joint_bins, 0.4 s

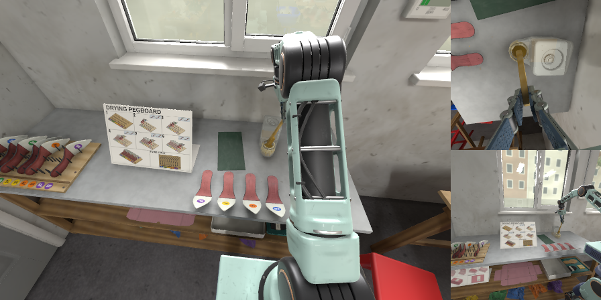R joints -8 49 -12 65 -8 65 85, 668 -54 243, 4 -27 -96, 99 15 0, 13. Torso joints 408. Base. Head 6 49. Camera -2 143 761, 66 7 -75, 10 -99 0

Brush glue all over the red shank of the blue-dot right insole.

126 127 127 128 127 129 129 17 128 128 128 128 128 128
